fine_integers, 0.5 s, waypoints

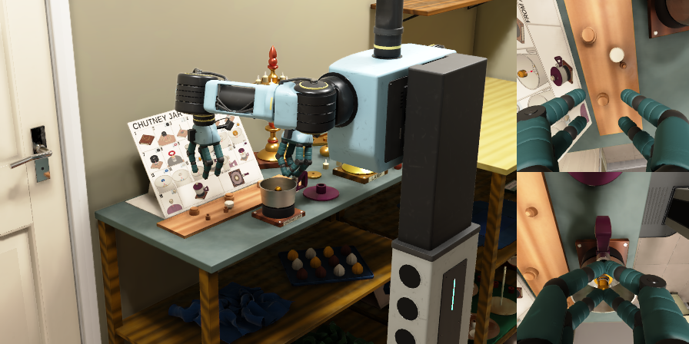R 382 -52 118, -1 27 -96, -100 1 1, 0, tips 18 -4 131, 19 8 132, -19 6 131, -19 -6 131. L 541 119 131, 0 0 -100, -98 21 0, 38, tips 18 27 131, 19 -27 131, -19 -27 131, -19 27 131. Base. Camera -918 1446 887, 64 -68 -36, -73 -69 -1
38169,-5171,11790,-20660,20889,3018,0,1841,-425,13052,1857,751,13162,-1857,606,13085,-1857,-576,13095,54144,11881,13068,19707,-24419,54,3798,1844,2732,13106,1857,-2686,13087,-1857,-2734,13141,-1857,2684,13120,0,0,0

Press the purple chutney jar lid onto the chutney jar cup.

38152,-6915,13363,-20585,20814,3145,0,1827,-1207,13049,1857,1053,12957,-1857,1103,12985,-1857,-1075,12994,54868,11876,13179,19738,-24464,112,3792,1845,2738,13102,1857,-2695,13080,-1857,-2743,13135,-1857,2662,13110,0,0,0
